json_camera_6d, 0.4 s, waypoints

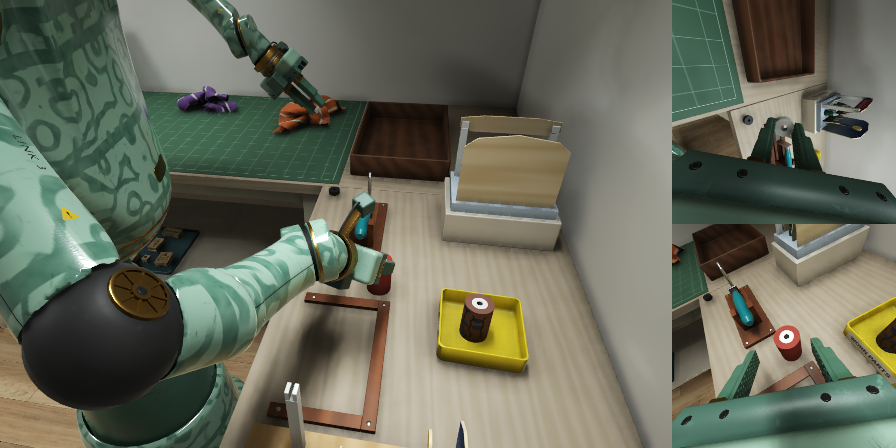R 51 59 744, 41 10 91, 86 28 -42, 70. L -47 -272 1022, 72 61 33, 59 -31 -75, 23. Base. Camera 580, -2 -81 -58
{"right": {"position": [0.051, 0.059, 0.744], "rotation": [0.301, -0.953, -0.025, 0.863, 0.283, -0.419], "gripper": 0.070}, "left": {"position": [-0.047, -0.272, 1.022], "rotation": [0.355, -0.733, 0.581, 0.591, -0.305, -0.746], "gripper": 0.023}, "base": [0.000, 0.000, 0.000]}

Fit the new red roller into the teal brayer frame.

{"right": {"position": [0.079, 0.079, 0.806], "rotation": [0.301, -0.953, -0.026, 0.863, 0.284, -0.419], "gripper": 0.070}, "left": {"position": [-0.047, -0.272, 1.022], "rotation": [0.355, -0.732, 0.581, 0.592, -0.306, -0.746], "gripper": 0.018}, "base": [0.000, 0.000, 0.000]}
